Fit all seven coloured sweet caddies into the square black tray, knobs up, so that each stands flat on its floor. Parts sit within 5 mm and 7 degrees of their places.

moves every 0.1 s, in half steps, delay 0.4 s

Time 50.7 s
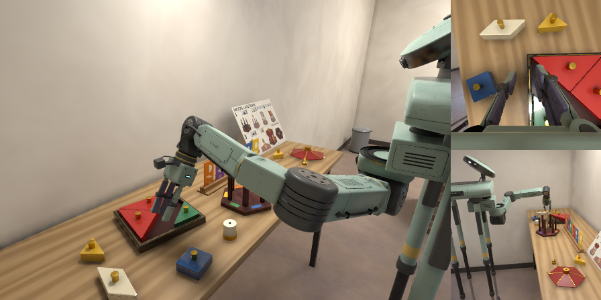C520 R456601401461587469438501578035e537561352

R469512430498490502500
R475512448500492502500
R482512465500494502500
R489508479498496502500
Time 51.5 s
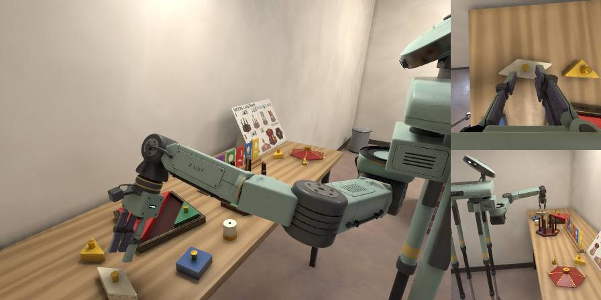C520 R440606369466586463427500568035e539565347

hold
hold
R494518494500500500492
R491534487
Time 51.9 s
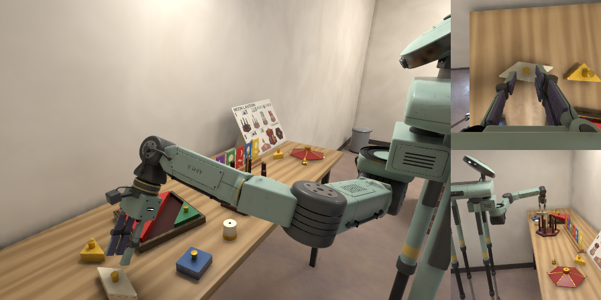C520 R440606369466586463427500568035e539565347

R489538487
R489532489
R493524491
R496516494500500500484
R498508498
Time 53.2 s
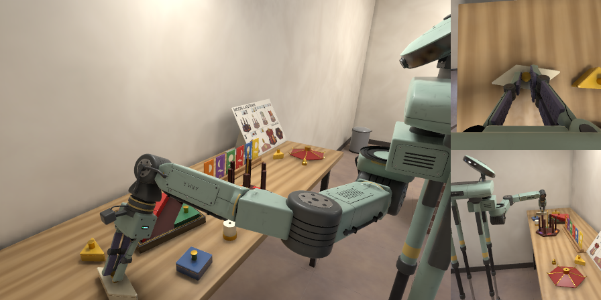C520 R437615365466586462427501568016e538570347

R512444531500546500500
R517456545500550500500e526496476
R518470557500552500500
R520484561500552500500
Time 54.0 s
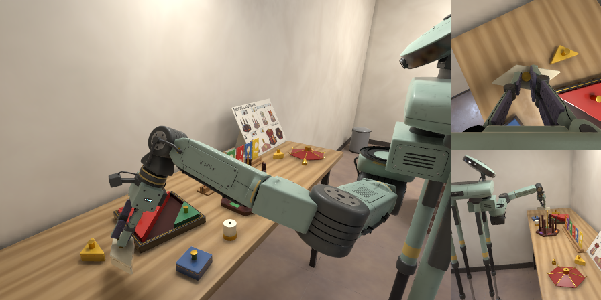C520 R441597375453586482464500593015e545564341

R522500568500554498500
R520502567502554500500
R520504565502554500500
R518506557500550500500
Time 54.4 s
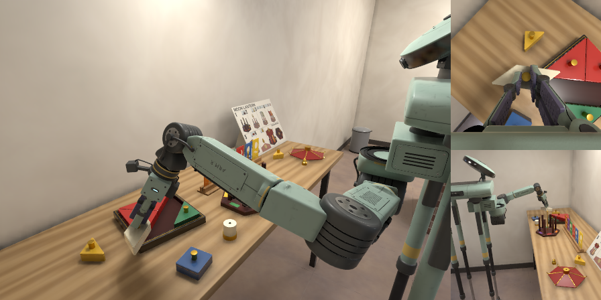C520 R445596389449586502504500600015e548567338

R515508545500544498500
R510510533500532498500
R505510520502520500500
R503506510502512500500
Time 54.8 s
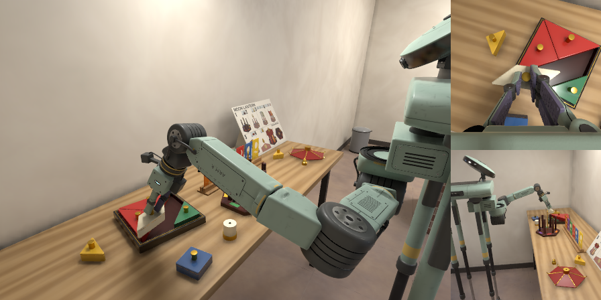C520 R450596404455586522544500590015e546572338

R502500502500504500500
hold
hold
R500518500
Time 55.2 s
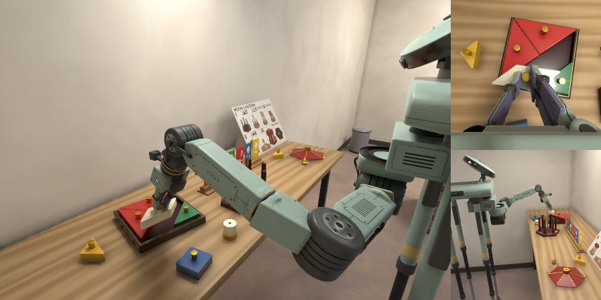C520 R453598412462586533566500575015e543576340

R498536500
R498542500
R500542500
R500536500
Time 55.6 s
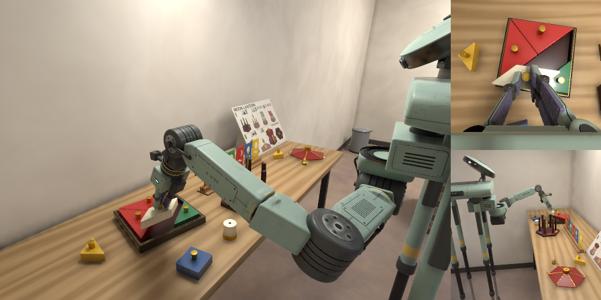C520 R453598412463586534567500574015e543576340

R500532498
R500522498
R500514500
hold
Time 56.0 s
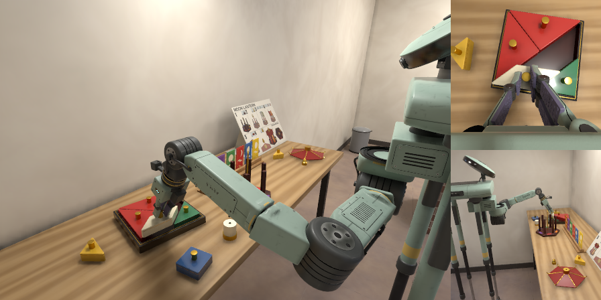C520 R453607412463586534567500574015e544581339

hold
hold
hold
R500500500500500500510
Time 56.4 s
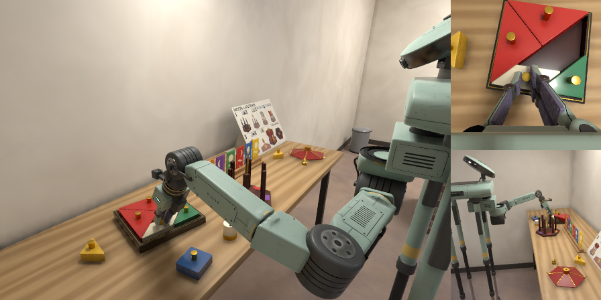C520 R452612412463586534567500574015e544584338

hold
hold
hold
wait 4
R500490500
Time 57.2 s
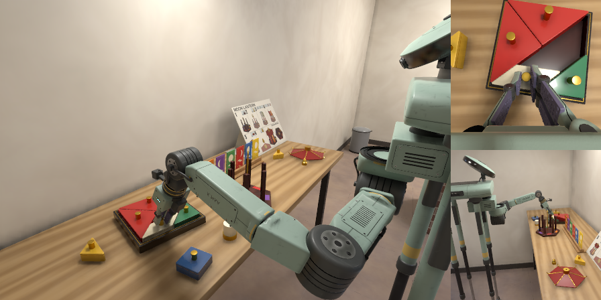C520 R452612412462586534567500574018e545584338

R500474500
R506460494498496500510
R517452483498490500500
R534458466500484500500
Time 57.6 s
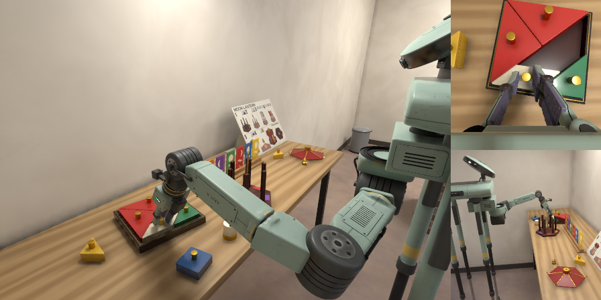C520 R452612412462586534567500574026e544584338

R554476447500478500500e553490457
R564490436498476500500e565502450
R568502434498476498500e569506452
R569508432500474498500e575504455
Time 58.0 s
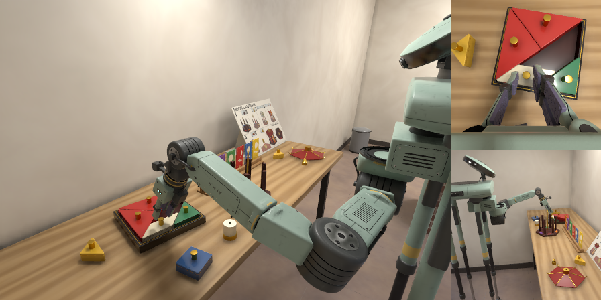C520 R454604410461587532564501577029e545579338

R567510432500474498500
R564512436500474496500
R556514446500474496500
R543516459498476498500
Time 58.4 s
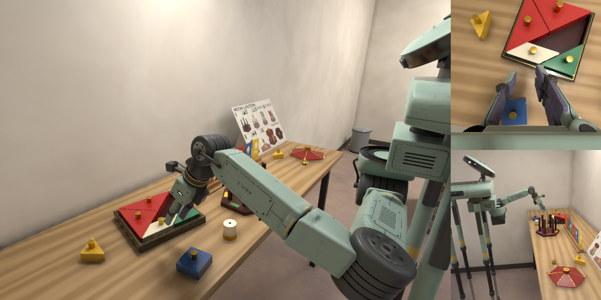C520 R467601398456587524550501587036e559578327

R528516472498482498500
R515510483500490498500
hold
hold
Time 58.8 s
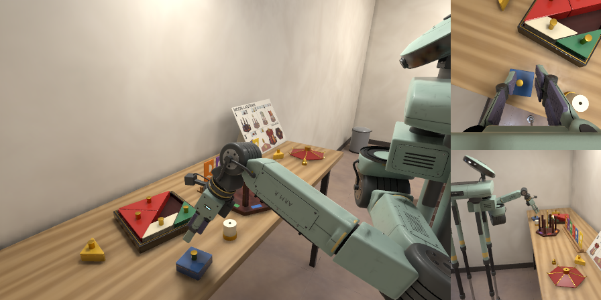C520 R481604384453587515531500595036e575579319

R500500500
hold
R498510502500500500492
R492526503500498498500
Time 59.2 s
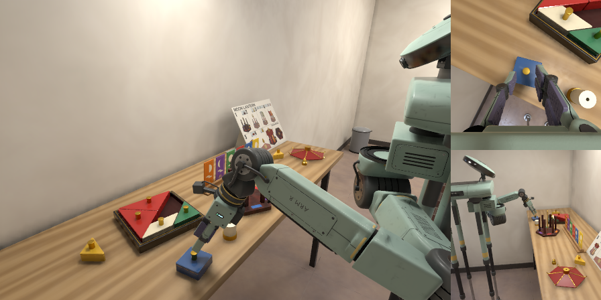C520 R485606380452587511523501597036e580580318

R486534503
R484536503500500500500
R488528503
R492520501
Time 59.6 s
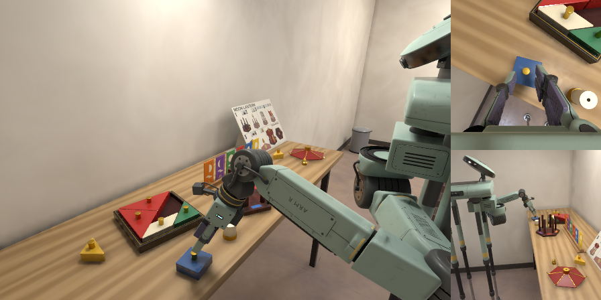C520 R484608380453588510522500597032e579580318

R496512500500500500484
R498506500
hold
hold
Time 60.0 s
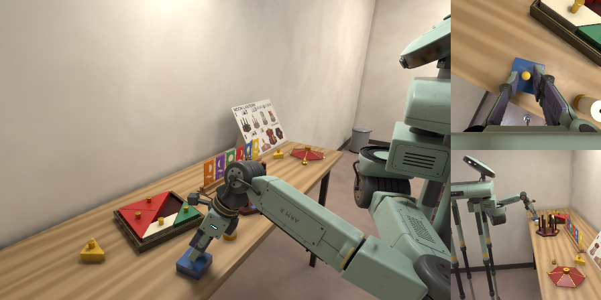C520 R482614381453588510522500597028e578583318

R500500500500500500493
hold
hold
R500482500500500500504
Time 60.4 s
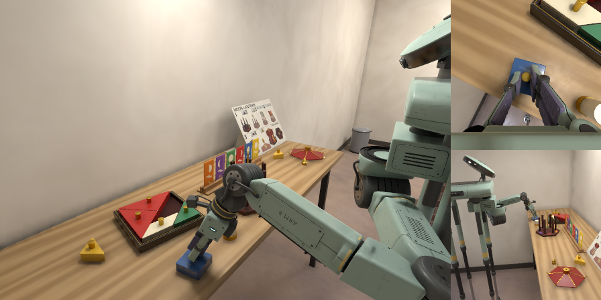C520 R481616381453588510522500597016e577584318

R500464500
R498444506500496500500
R495434516500492500500
R483438539500490500500
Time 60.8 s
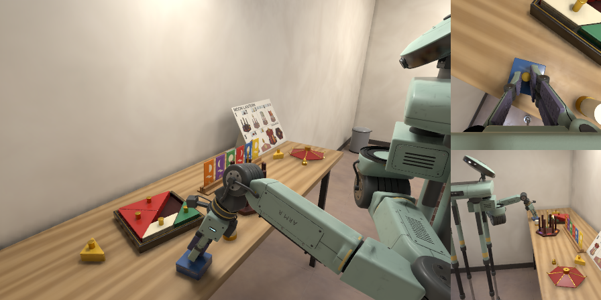C520 R481615381453588510522500597015e577584318

R472448562500486500500
R463464580500486500500
R462482588500486502500
R460492592500486502500
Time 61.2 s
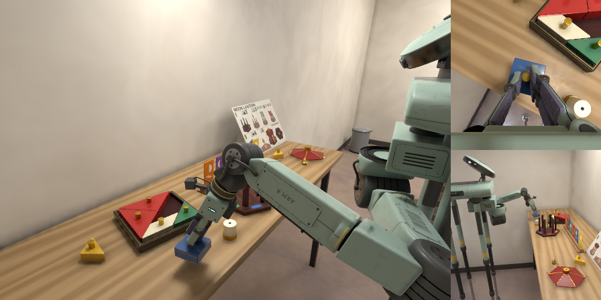C520 R480603383453588508518500598015e575577320

R460496590500486502500
R460498590500486502500
R460498590500486502500
R460500592500486502500
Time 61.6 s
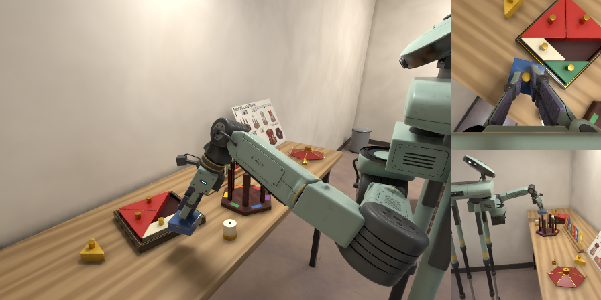C520 R471596403453588503506501600015e555564333

R462504590502486502500
R467506578502486502500
R472508564500486502500
R479510545500490502500
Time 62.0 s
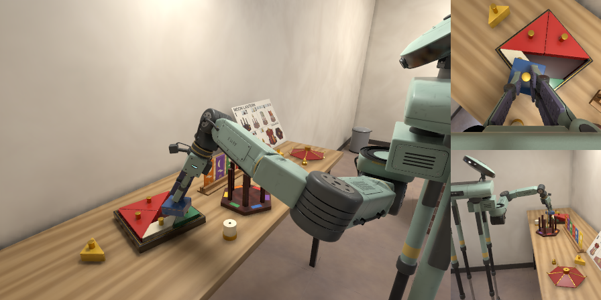C520 R464596421452588498497501600015e543560345

R486510529500492500500
R495506514
R500502504
hold
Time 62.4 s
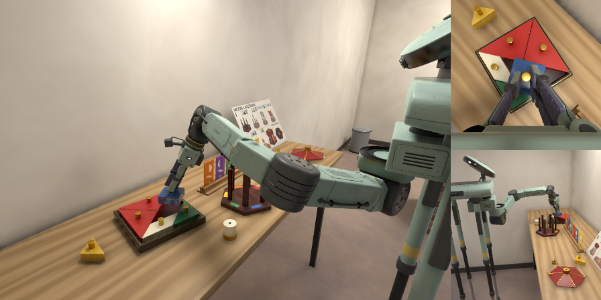C520 R457597437452588493486501599015e531557362

hold
R500516500
R500534500502502502500
R500542500
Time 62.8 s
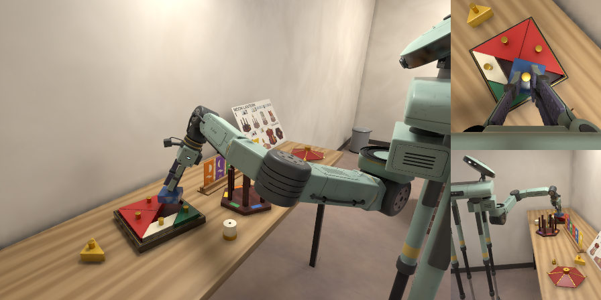C520 R456599440453588491483501599015e529557367

R500540500500500500500
R500536500
R500532500
R502524498
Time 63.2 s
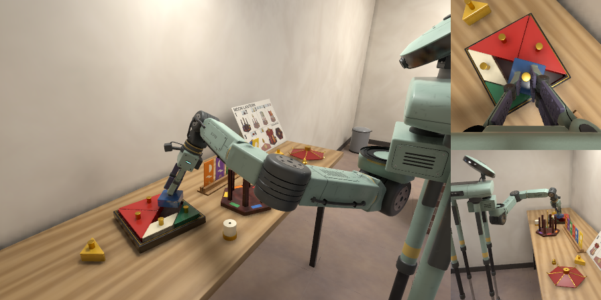C520 R456604440452587492484500599015e529559366

R502512500
R500504500
hold
hold
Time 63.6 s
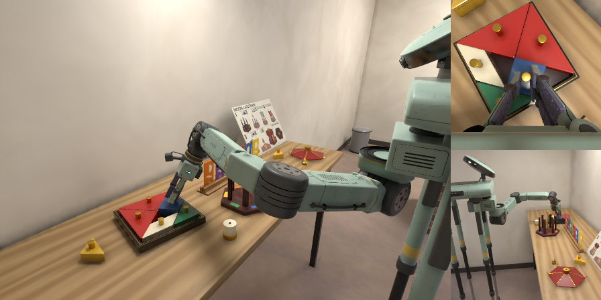C520 R456611440452587492484500599015e528563365

hold
R500500500500500500510
hold
hold
hold
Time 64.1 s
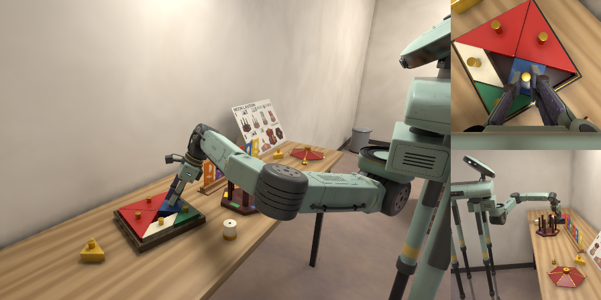C520 R456612440452587492484500599015e528564365

hold
hold
R500490500
R500470500
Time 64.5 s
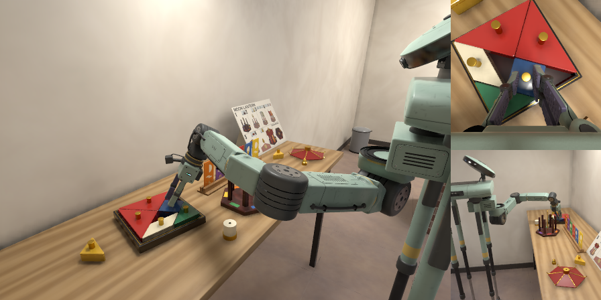C520 R456612440452587492484500599026e528564365

R506450502500500500510
R516436503
R531428514500506500500
R550430533500514498500e508470507
R563444554498522498500e501480512
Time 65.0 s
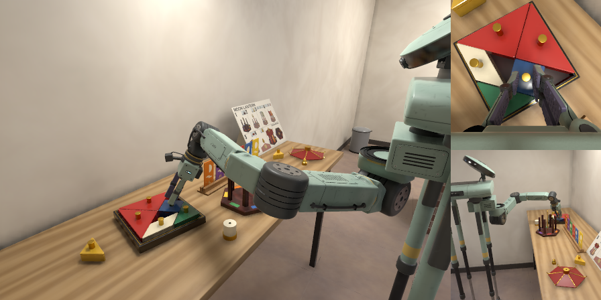C520 R456609440452587492484500599026e528562365

R569470571498530496500e497488516
R569488575500534496500e495494518
R573492579500538496500e491498521
R571494579500536496500e488500527
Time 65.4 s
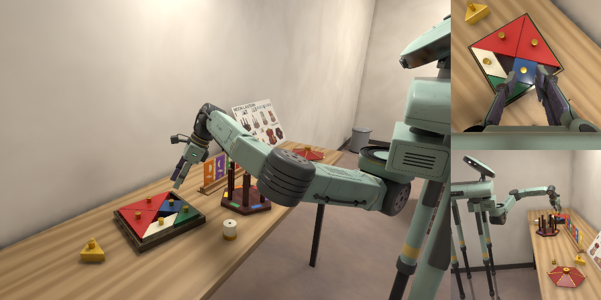C520 R462595443452588495489500599036e530555366

R571496581500536496500e486500533
R571496581498538496500e483504539
R571496579498536496500e485500541
R571496579500536496500e487498543
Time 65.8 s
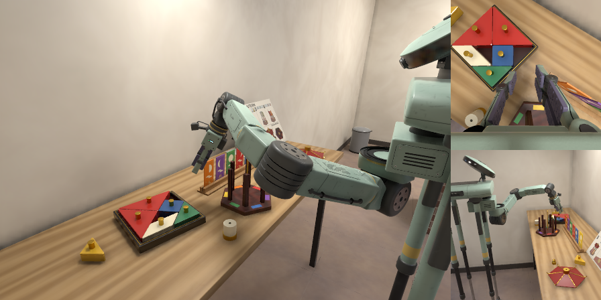C520 R478590459454589506515500599036e529554370

R571494579500536496500e487500549
R573494581498536496500e484504557
R571494581498536496500e486502561
R569496579498536496500
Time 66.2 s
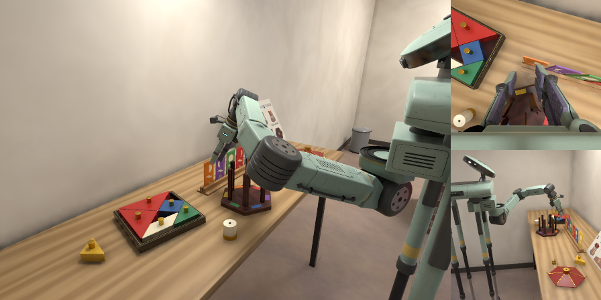C520 R494589477460590517541501591036e526553378

R571496579498536498500
R571494579498536498500
R571494579500536498500
R569496579500536498500
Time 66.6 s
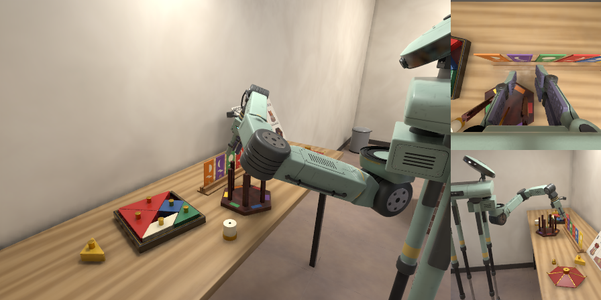C520 R510587495468591526565500576036e523553391

R571496581498538498500
R571494579498536498500
R573494579498536498500
R573494581498536498500
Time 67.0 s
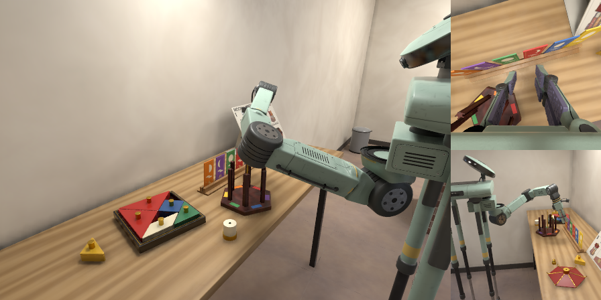C520 R526586512478592532583501556036e522552407

R571494581498536500500
R571494581498538500500
R573496581498538500500
R569504581498536500500e540518587
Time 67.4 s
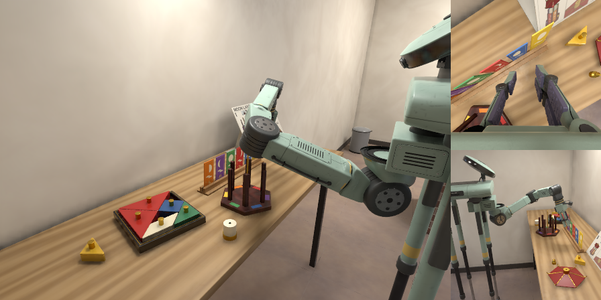C520 R542585530489593535595500530036e525553425

R567516583498536500500
R553538578500534500500
R541560575500536500500
R526572562498536500500
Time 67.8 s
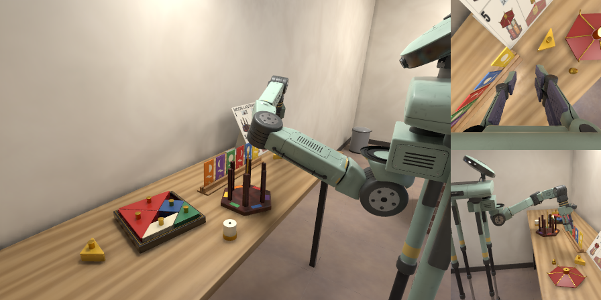C520 R558584547499594534600500502036e532553444

R513574549498536502500
R504560534500532502500
R501542520500524500500
R499524512500514500500
